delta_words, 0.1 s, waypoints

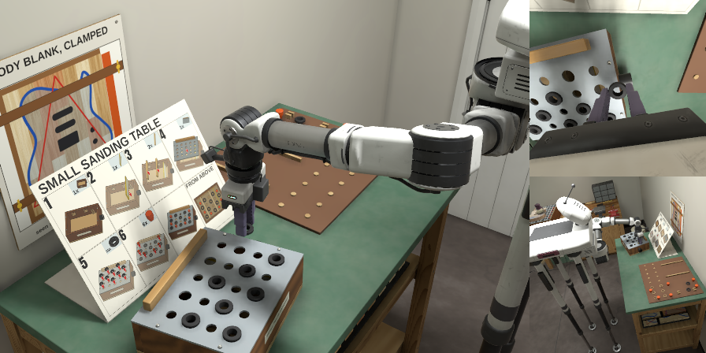R -42 777 959, 0 100 0, 37 0 93, 30. Base. Camera 1758, 0 57 82, 100 0 0

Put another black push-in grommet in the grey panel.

R left 11 down 5 near 35 cw 2 close 30 B499500500
